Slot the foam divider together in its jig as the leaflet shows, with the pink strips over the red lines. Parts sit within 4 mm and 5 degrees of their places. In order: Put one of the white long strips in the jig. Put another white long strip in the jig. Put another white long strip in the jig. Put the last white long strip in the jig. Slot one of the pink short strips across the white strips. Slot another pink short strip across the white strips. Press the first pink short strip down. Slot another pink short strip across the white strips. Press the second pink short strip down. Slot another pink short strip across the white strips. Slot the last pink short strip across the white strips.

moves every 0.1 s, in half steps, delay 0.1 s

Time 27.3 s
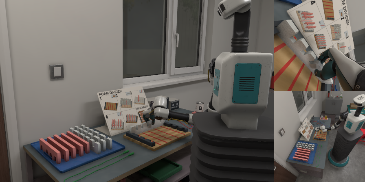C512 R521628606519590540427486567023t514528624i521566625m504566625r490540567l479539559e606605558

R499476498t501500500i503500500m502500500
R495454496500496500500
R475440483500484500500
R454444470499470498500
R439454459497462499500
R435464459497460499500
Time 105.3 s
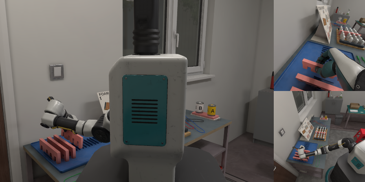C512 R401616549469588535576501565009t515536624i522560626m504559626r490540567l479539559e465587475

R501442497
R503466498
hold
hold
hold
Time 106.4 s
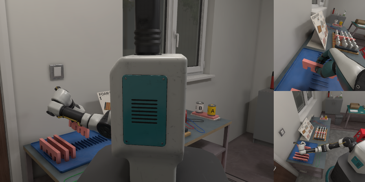C512 R415607556472588537580500560009t515536624i522560626m504559626r490540567l479539559e475586480

B470492431
B471492434
B475493441
B480494454
B488496470
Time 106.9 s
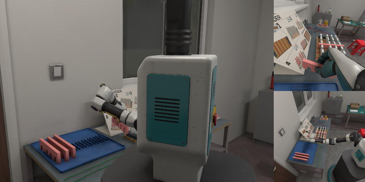C512 R478607573481588543592501538009t515536624i522560626m504559626r490540567l479539559e517586485

hold
hold
hold
hold
hold
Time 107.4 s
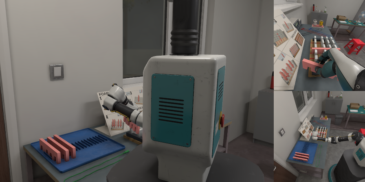C512 R485607575483588544594501535009t515536624i522560626m504559626r490540567l479539559e520586485

hold
hold
hold
hold
R522488507502492499500
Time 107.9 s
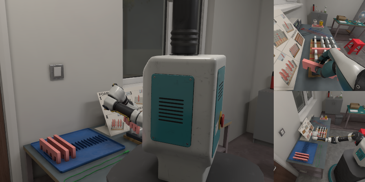C512 R486607575483588544594501535009t515536624i522560626m504559626r490540567l479539559e520586485

R545480518502480496500
R573480531504470495500
R586490537503464493500
R587500538503462493500
R578508535504464495500
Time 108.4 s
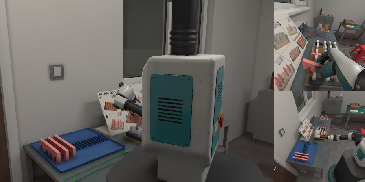C512 R497605580479588542586497550009t515536624i522560626m504559626r490540567l479539559e539585490

R557512525505470497500
R540514517503480498500
R519508507502490499500
hold
R501498497
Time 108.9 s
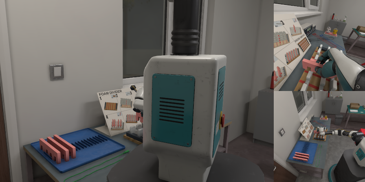C512 R510608587472588539573493568009t515536624i522560626m504559626r490540567l479539559e563575494

hold
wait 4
R499496498
hold
hold
hold
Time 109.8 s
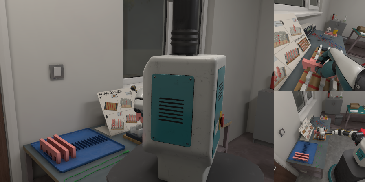C512 R510608587472588539573493568009t515536624i522560626m504559626r490540567l479539559e563575494

hold
R503500498499500498500
R509504499499502498500
R511508498499504498500
R511514498499504498500
R506526498
R502534499
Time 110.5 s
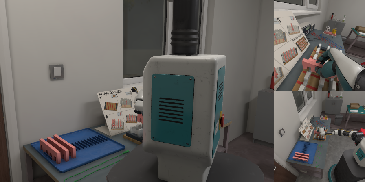C512 R512611587474589539575493566009t515536624i522560626m504559626r490540567l479539559e563575494

R499540498
R501540497
R501542497
R501540497
R499538496
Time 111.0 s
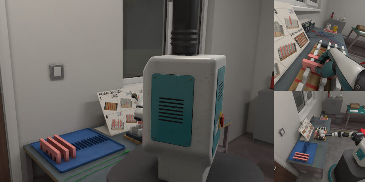C512 R512623587475589538575493566009t515536624i522560626m504559626r490540567l479539559e559582489

R499530498
R499518498
R499504498
hold
hold
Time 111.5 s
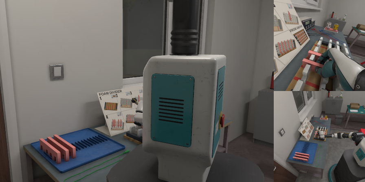C512 R512627587474589539575493566008t515536624i522560626m504559625r490540567l479539559e557584488

hold
Rt498488500i500508500m500509500
Rt497484499i500507500m500508499
Rt498484499i500507500m500508499
Rt499495499m500505500
Rt500504500i500499500m500505502
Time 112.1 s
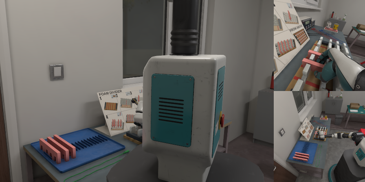C512 R512627587475589539575493566031t513521623i522567626m504566624r490540567l479539559e557585488

Rt500507501m500504503
Rm500502503
Rm500500502
Rm500497501
Rt500501500m500496499
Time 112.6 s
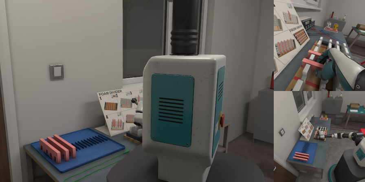C512 R512627587475589539575493566024t513527624i522565626m504568627r490540567l479539559e557585488

Rm500495497
Rm500499498
Ri499500500m500502499
R501486497t502499500i502501500m502503500
R501470497
R495456492498508501500m502501500
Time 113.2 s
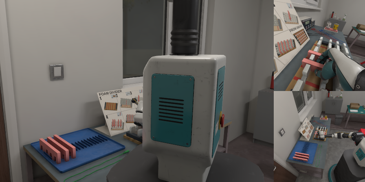C512 R512626587475589539575493566023t514528624i523566626m505566625r490540567l479539559e558584489

R488450482499518503500
R482454473499528506500
R483464470499532506500
R485474474499534506500
R490482478498534504500
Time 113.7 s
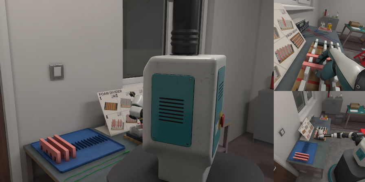C512 R510617582479588542586496551024t515527624i524566626m506566625r490540567l479539559e551584489

R496492483498530504500
R500502488499524503500
R500506493499516503500
hold
R501496497500502500500
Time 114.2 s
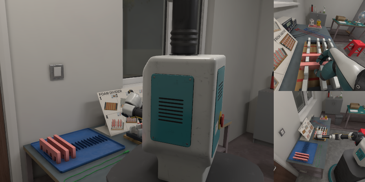C512 R509617580485588545594499533024t515527624i524566626m506566625r490540567l479539559e544586488

hold
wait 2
B502501508
B507502521
B512503536
B516504549
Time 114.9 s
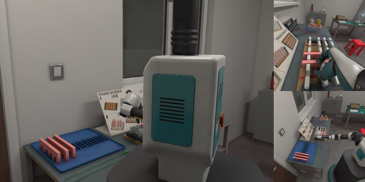C512 R501616579483588544593499536024t515527624i524566626m506566625r490540567l479539559e536586490

B520505560
B523506569
B524507575
B524508576
B524507573
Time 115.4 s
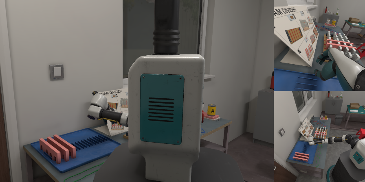C512 R450617572475588540584499555024t515527624i524566626m506566625r490540567l479539559e506586492

R502496496 B523506568
B519505558
B515505547
B511503534
B506502519
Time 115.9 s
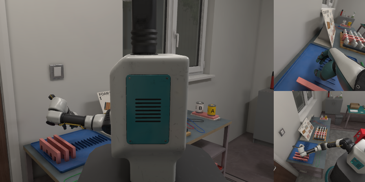C512 R398617552467588533569499572024t515527624i524566626m506566625r490540567l479539559e472586486

hold
hold
hold
hold
hold
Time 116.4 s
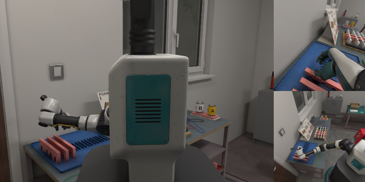C512 R392617548465588532566499575024t515527624i524566626m506566625r490540567l479539559e467586485

hold
hold
hold
R506502491500506500500
R509510485498512501500
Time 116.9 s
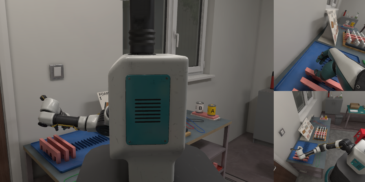C512 R392617547465588532566499575024t515527624i524566626m506566625r490540567l479539559e467586485

R507518478498516501500
R508520480498516501500
R507520481498514501500
R507516486498510501500
hold
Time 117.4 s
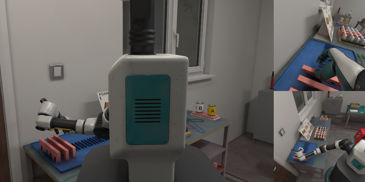C512 R394622544469588535575501566024t515527624i524566626m506566625r490540567l479539559e464589480

hold
hold
hold
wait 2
R493504497501500502500
R488514496
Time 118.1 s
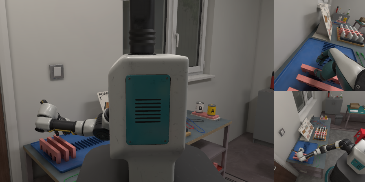C512 R394623543469588535576501565024t515527624i524566626m506566625r490540567l479539559e464589480

R489524495
R495528496
R502528499
R506524501
R506514501
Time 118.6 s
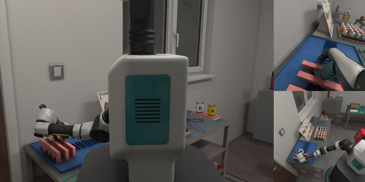C512 R392629543469588535576501565024t515527624i524566626m506566625r490540567l479539559e462590477

hold
hold
hold
Rt501507500i497493500m498493500
hold
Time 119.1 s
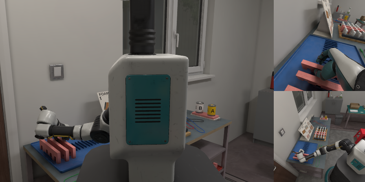C512 R392631543468588535576501565024t515527624i524566626m506566625r490540567l479539559e462591477

hold
Rt500503500
Rt500505500i500498499m499498500
Rt500506500i500497499m499497500
Rt500508499i500496498m500496499
Rt500508498
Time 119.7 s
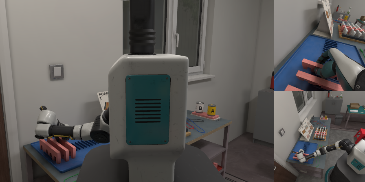C512 R392631543468588535576501565012t515533625i521560626m503560626r490540567l479539559e462591477

Rt500509497i499496499m501496498
Rt500509496i499496499m501497498
hold
hold
hold
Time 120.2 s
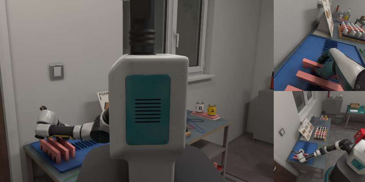C512 R392631543468588535576501565009t515535624i520560625m504559625r490540567l479539559e462591477

R502472496502498499500
R505448497502496499500
R515424497501486502500
R527416494499476503500
R529414479501464502500
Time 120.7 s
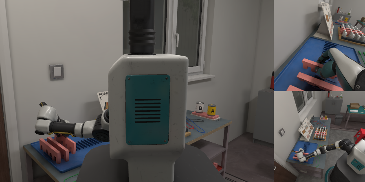C512 R394622543466588534572501569008t515536624i520560625m504559625r490540567l479539559e470588484

R522420461500458500500
R505432439502456499500
R493448423501460497500
R483474423502466496500
R480494437502474496500
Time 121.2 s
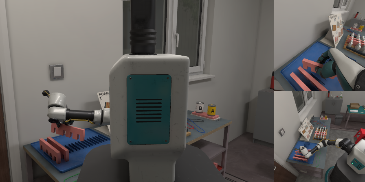C512 R396607533458587523549500587008t515536624i520560625m504559625r490540567l479539559e483581495

R485504462
R492502484
hold
hold
hold
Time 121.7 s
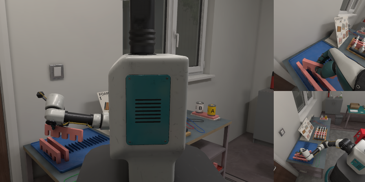C512 R393607524457588519538498592008t515536624i520560625m504559625r490540567l479539559e483586491

R501496497
hold
hold
R499498498
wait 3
B500500499
B498497492
B493491479
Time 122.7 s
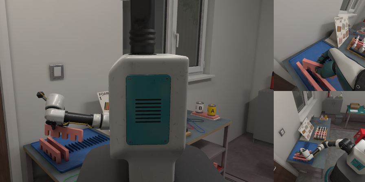C512 R394607524457588519539499592008t515536624i520560625m504559625r490540567l479539559e484586491

B488485465
B483479451
B480474440
B476471430
R502496496 B475470426
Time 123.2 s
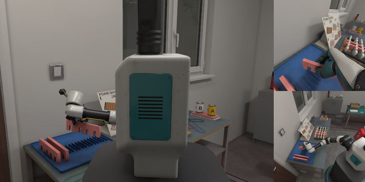C512 R425607550461588526553499585008t515536624i520560625m504559625r490540567l479539559e513585504

B474470425
B475470427
B477472431
B480476440
B484480453
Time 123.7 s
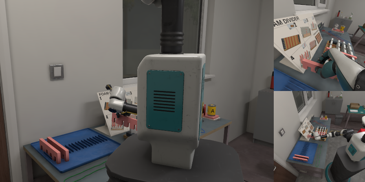C512 R478607577468588535572499570008t515536624i520560625m504559625r490540567l479539559e547586510

B489485466
B494492481
hold
hold
hold
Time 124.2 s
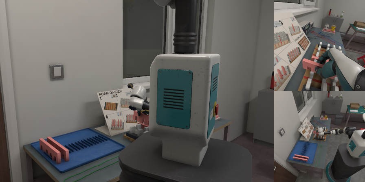C512 R504606584472588538579499562008t515536624i520560625m504559625r490540567l479539559e564586511

hold
hold
hold
hold
hold
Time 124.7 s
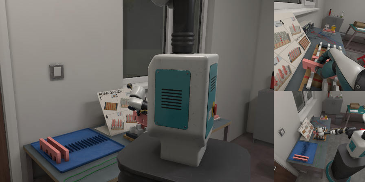C512 R504607584472588538579499562008t515536624i520560625m504559625r490540567l479539559e565586511

hold
hold
hold
R493498486502494496500
R487498473504490492500
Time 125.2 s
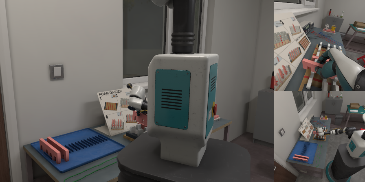C512 R504607584472588538579498562008t515536624i520560625m504559625r490540567l479539559e565586511

R484504465504488492500
R485508469504488495500
R490508481
hold
hold
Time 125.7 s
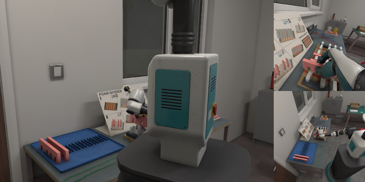C512 R501608578472588538573493568008t515536624i520560625m504559625r490540567l479539559e563591506

hold
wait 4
R506500498502502499500
R513508498502504499500
R513522498
R508534497
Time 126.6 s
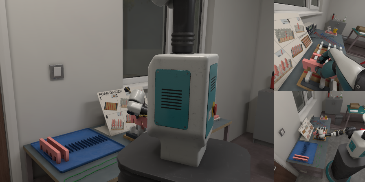C512 R502609578473588539574493567008t515536624i520560625m504559625r490540567l479539559e564591505

R502542496499502498500
R501546497
R499546498500500500500
R499548498
R499542498
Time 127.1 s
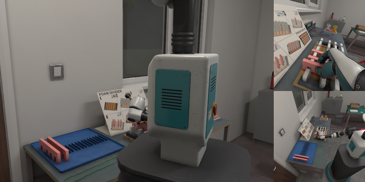C512 R503620578474588539575493566008t515536624i520560625m504559625r490540567l479539559e564595501

R498536497
R499520498
R499508498
hold
R501498497
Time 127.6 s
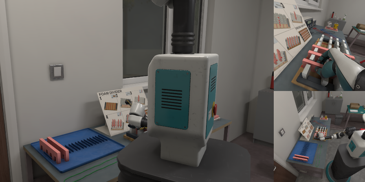C512 R503627578474588539574493566008t516536624i520560625m504559625r490540567l479539559e563597497

hold
Rt498492500i500507500m500509500
R499498498t498487500i499507500m500508499
Rt497484499i499507499m501508498
Rt499495500i500505500m500506500
Rt500504500i501501500m500506502
Rt501508501i501499501m499504504
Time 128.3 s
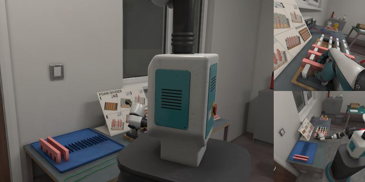C512 R503627578474588539575493566029t513522623i520567625m505566623r490540567l479539559e563597497

Rm499500502
Rm499498502
Rm499496501
Rm500496501
Rm501498499
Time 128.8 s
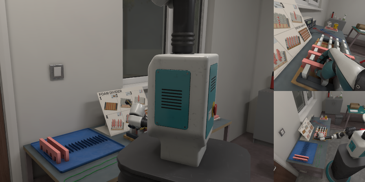C512 R503627578474588539575492566021t514530624i521566625m504566627r490540567l479539559e563597497

Rm501500499
Rt500499500m500502499
R499492498t501497500i503500500m502503499
R498474497
R495454496500496500500
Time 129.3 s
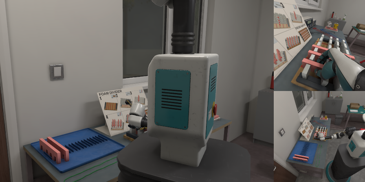C512 R503627578474588539575493566022t514528624i522566626m505566625r490540567l479539559e563597498

R483442489498484497500
R470444484497470495500
R461456478496462493500
R459464477496458493500
R457472475496458493500
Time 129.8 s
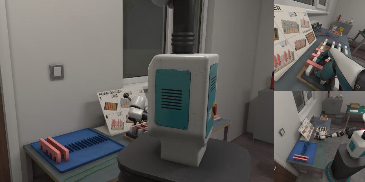C512 R498616576470590533563492578024t515527624i524566626m506566625r490540567l479539559e566594502

R456476476497458492500
R455480475497458492500
R456482476497458492500
R456482476497458492500
R455484475499458491500
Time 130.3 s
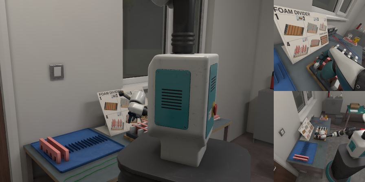C512 R487611569467593518528491596024t515527624i524566626m506566625r490540567l479539559e566592504

R454484473500458493500
R454486473502458492500
R455488475502458492500
R452490474502458492500
R454490473503458493500
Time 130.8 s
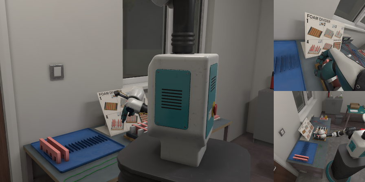C512 R478609563470595508496490599024t515527624i524566626m506566625r490540567l479539559e563593504

R452490471503458493500
R452492471503458493500
R452492471504458492500
R452494471504458492500
R452494471506458494500
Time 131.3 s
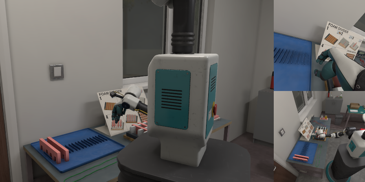C512 R467607557474597500462489592024t515527624i524566626m506566625r490540567l479539559e556596502

R451494470506458494500
R451496470507460493500
R450496468508458495500
R451498470507458496500
R453498469507458496500
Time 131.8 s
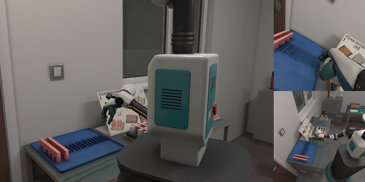C512 R455607550481598498432488572024t515527624i524566626m506566625r490540567l479539559e545598499

R453498469507460496500
R452500467509458496500
R452500467509458496500
R451500465511458498500
R451500465509458499500
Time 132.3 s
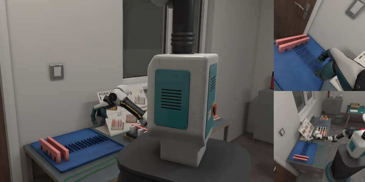C512 R443608542486599498409487540024t515527624i524566626m506566625r490540567l479539559e530599495

R451502465509458499500
R452502467509458499500
R451504465510458501500
R451506465510458501500
R451506465508460502500
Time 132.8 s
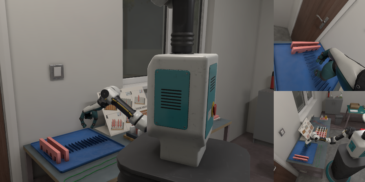C512 R432609535487599501401487509024t515527624i524566626m506566625r490540567l479539559e521598493

R453506464508460502500
R451508463508458502500
R453510464509458503500
R451512465509458503500
R451514465508458504500
